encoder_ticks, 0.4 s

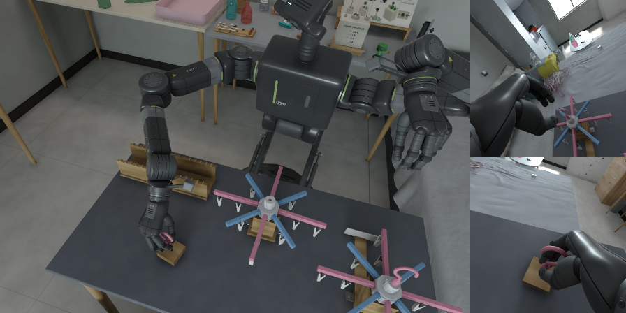R joints 96 40 -93 78 69 -45 60, 687 -173 62, 3 34 -94, 99 -10 0, 6, tips 15 34 124, 24 54 125, 5 57 125, -10 40 60, -21 40 55. L joints 154 61 -97 117 77 -97 72, 466 297 420, 34 7 -94, -87 -37 -34, 23, tips 15 -27 125, 24 -65 126, 7 -66 125, -10 -40 66, -22 -39 59. Torso joints 170. Base. Camera 1001 114 861, -64 -23 -73, -39 92 6
3139,2498,989,2937,2834,1536,2731,6,15,34,124,24,54,125,5,57,125,-10,40,60,-21,40,55,3804,2740,947,3384,2923,949,2870,23,15,-27,125,24,-65,126,7,-66,125,-10,-40,66,-22,-39,59,170,0,0,2048

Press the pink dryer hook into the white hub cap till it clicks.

3253,2504,1021,2965,2919,1417,2703,0,17,54,117,21,47,122,5,47,121,-10,41,58,-21,40,52,3804,2740,947,3385,2923,949,2870,24,15,-27,125,24,-65,126,7,-66,126,-10,-40,66,-21,-39,58,170,0,0,2048
